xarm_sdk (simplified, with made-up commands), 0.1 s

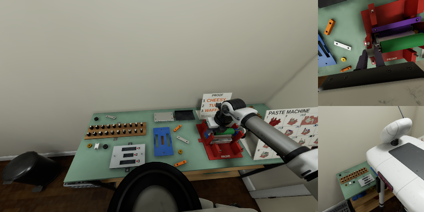R 530 -321 121, 10 0 -100, 1 -100 0, 20. Base. Camera 249 -6 657, 68 -5 -73, -8 -100 0
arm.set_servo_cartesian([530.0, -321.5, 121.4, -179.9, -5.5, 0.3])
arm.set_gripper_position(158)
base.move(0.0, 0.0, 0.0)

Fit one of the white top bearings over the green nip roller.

arm.set_servo_cartesian([530.0, -321.5, 121.4, -179.8, -5.5, 0.3])
arm.set_gripper_position(274)
base.move(0.0, -0.1, 0.0)
